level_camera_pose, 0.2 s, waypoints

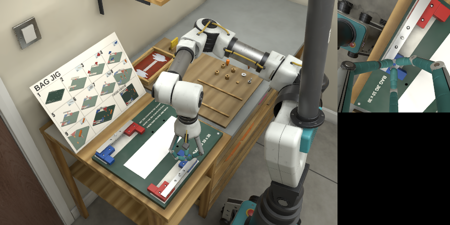R 52 914 637, 1 100 0, -81 1 59, 9, tips 0 -8 198, 10 5 198, -11 6 198. Base. Camera 1004, -1 73 68, 100 1 0
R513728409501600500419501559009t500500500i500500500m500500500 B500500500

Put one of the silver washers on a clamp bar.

R507731399500600499419501559000t500502499i496498499m504498499
